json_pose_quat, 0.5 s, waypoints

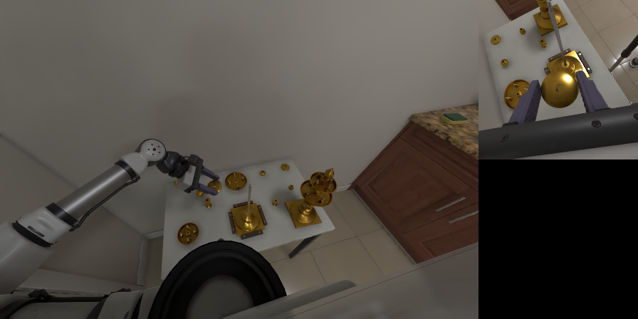R 563 -12 279, -17 -68 -71, -97 25 -1, 50. Base. Head -14 48. Camera 246 -19 749, 65 -16 -74, -25 -97 0
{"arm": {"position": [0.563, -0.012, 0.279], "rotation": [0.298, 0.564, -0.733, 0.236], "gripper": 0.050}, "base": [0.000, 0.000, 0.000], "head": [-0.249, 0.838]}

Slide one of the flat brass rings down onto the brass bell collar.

{"arm": {"position": [0.535, -0.082, 0.327], "rotation": [0.304, 0.559, -0.734, 0.237], "gripper": 0.039}}
